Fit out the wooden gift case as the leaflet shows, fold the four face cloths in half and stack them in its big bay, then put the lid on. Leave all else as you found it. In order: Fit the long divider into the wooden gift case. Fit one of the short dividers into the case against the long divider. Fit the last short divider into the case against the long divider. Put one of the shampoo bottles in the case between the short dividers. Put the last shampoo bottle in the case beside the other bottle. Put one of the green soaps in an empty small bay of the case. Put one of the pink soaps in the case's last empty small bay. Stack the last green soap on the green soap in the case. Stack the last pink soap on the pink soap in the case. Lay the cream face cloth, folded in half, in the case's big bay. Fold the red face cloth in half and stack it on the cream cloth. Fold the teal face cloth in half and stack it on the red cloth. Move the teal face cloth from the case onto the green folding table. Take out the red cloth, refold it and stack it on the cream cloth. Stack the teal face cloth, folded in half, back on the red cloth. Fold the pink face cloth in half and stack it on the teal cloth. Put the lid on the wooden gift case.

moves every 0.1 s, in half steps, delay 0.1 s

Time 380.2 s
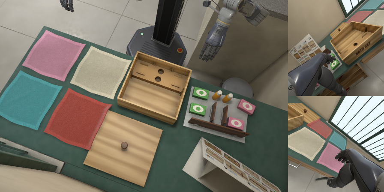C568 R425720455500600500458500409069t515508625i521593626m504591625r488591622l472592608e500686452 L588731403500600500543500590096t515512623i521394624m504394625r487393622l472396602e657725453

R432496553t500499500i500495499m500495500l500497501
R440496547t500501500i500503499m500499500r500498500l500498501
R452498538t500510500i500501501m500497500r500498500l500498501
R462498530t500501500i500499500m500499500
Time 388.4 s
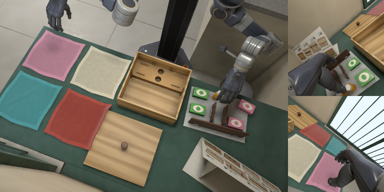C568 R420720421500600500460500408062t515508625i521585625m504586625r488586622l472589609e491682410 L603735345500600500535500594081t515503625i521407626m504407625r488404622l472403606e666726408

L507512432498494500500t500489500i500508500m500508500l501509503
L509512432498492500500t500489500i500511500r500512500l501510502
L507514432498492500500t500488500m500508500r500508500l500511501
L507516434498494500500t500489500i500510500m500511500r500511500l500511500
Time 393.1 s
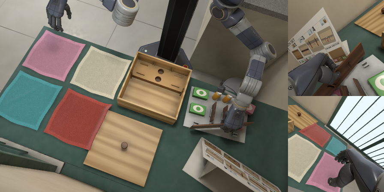C568 R420720421500600500460500408062t515508625i521585625m504586625r488586622l472589609e491682410 L606749313500600500526500597000t517459623i517444626m504448625r488453620l473450608e658727396

L500438504e502464482
L496436506e502460482
L492438508e500462482
L482446516t499469483i498523489e498468484
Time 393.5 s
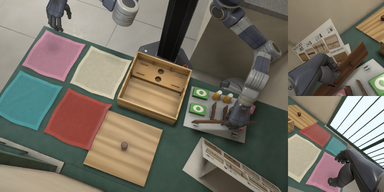C568 R420720421500600500460500408062t515508625i521585625m504586625r488586622l472589609e491682410 L606736314500600500525500597000t518460623i521444626m504447625r488450621l473450608e658719393

L472458523
L459470533
L449484541
L443492547500502500500
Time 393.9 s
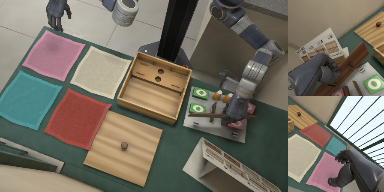C568 R420720421500600500460500408062t515508625i521585625m504586625r488586622l472589609e491682410 L597729320500600500525500597000t518460623i522444626m504447625r488450621l473450608e657716390

L439498549e488494486
L437498549500502500500
L437498549t498469483r500504498
L437498551500502500500
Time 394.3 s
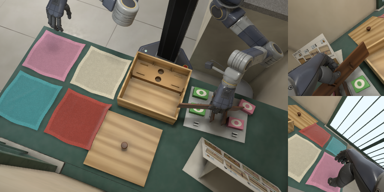C568 R420720421500600500460500408062t515508625i521585625m504586625r488586622l472589609e491682410 L584729331500600500527500596000t518460623i522444626m504447625r488450621l473450608e653715386

L439498551e473490473
L439498551500502500500e469486471
L437498549t497469483e467486469
L437498549500502500500e461488467
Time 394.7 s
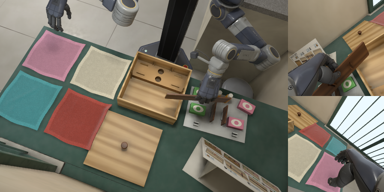C568 R420720421500600500460500408062t515508625i521585625m504586625r488586622l472589609e491682410 L570729341500600500528500596000t518460623i522444626m504447625r487450621l473450608e647713380

L437498551500504500500e457488467
L439500551e451486467
L439498549e449478467
L439498549500502500500t496469483r501504498e451456471
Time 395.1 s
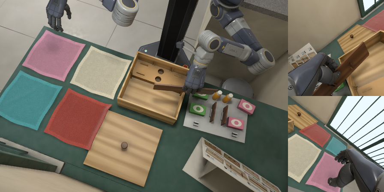C568 R420720421500600500460500408062t515508625i521585625m504586625r488586622l472589609e491682410 L557729351500600499529501596000t517460623i522444626m504447625r487450621l473450608e637709373

L439498549500504500500e450448475
L441498549e448446477
L443498547e444456479
L447498543e442472481
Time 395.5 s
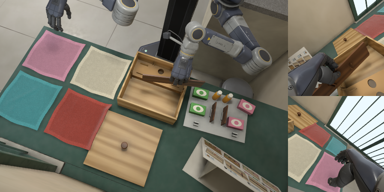C568 R420720421500600500460500408062t515508625i521585625m504586625r488586622l472589609e491682410 L543729362500600499531501595000t517460623i522444626m504447625r487450621l473450608e625698368

L451498539502502500500e446468487
L457498535t495469483e454458493
L463500531500502500500
L474506523
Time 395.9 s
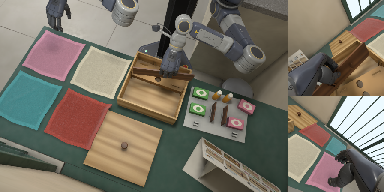C568 R420720421500600500460500408062t515508625i521585625m504586625r488586622l472589609e491682410 L534729369500600500532500595000t517460623i522445626m504447625r487450621l473450608e614691366

L486514512
L496514506
hold
hold
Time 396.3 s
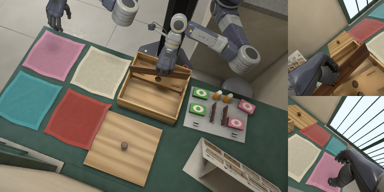C568 R420720421500600500460500408062t515508625i521585625m504586625r488586622l472589609e491682410 L531732371500600500532500595000t517460623i522445626m504447625r487450621l473450608e611692365

hold
Lt494469483i497523488r501505498
hold
L502500500
hold
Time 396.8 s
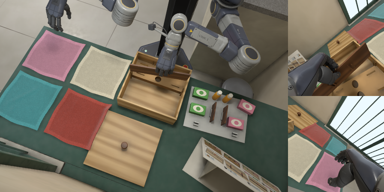C568 R420720421500600500460500408062t515508625i521585625m504586625r488586622l472589609e491682410 L531732371500600500532500595000t516461623i522446625m504447625r487449622l473450609e612692365

hold
L502498500
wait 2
L502500504496504500500i497521489r502507497l501501500
L500504504494508500500
